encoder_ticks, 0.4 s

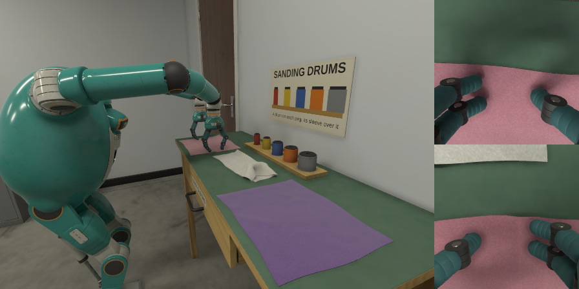R joints 106 39 -93 73 -79 75 54, 562 -84 877, -1 0 -100, -100 -1 1, 46, tips 0 -34 146, 12 30 147, -12 29 147. L joints 98 50 -84 79 -85 78 49, 563 161 877, -1 0 -100, 100 0 -1, 45, tips 0 32 146, 12 -32 146, -12 -27 146. Torso joints 452. Base. Camera 276 -953 1160, 31 91 -28, 94 -33 -5
3250,2492,994,2877,1151,2898,2659,46,0,-34,146,12,30,147,-12,29,147,3167,2612,1089,2941,1084,2939,2611,45,0,32,146,12,-32,146,-12,-27,146,452,0,0,2048

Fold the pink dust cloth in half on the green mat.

3248,2490,995,2871,1153,2899,2652,41,0,-35,146,12,24,147,-12,23,147,3167,2612,1089,2939,1084,2938,2610,24,0,25,146,12,-27,147,-12,-20,146,452,0,0,2048
